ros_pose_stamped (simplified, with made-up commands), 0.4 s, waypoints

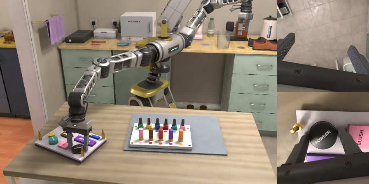R 146 -813 37, 7 -16 -98, -92 -38 0, 62. L 381 398 326, 0 0 -100, 0 100 0, 110. Base. Camera 964 -1427 738, -57 71 -42, 79 61 -2
right_pose: {position: {x: 0.1456, y: -0.8127, z: 0.0369}, orientation: {x: 0.828, y: -0.554, z: 0.074, w: 0.050}}
right_gripper: {position: 0.0621}
left_pose: {position: {x: 0.3808, y: 0.3980, z: 0.3260}, orientation: {x: -0.001, y: 1.000, z: 0.000, w: 0.001}}
left_gripper: {position: 0.1100}
base: {forward: 0.0000, left: 0.0000, turn_left: 0.000}

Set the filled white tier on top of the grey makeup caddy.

right_pose: {position: {x: 0.1456, y: -0.8127, z: 0.0429}, orientation: {x: 0.825, y: -0.558, z: 0.073, w: 0.050}}
right_gripper: {position: 0.0681}
left_pose: {position: {x: 0.3807, y: 0.3977, z: 0.3259}, orientation: {x: -0.001, y: 1.000, z: 0.000, w: 0.001}}
base: {forward: -0.0003, left: 0.0000, turn_left: 0.000}
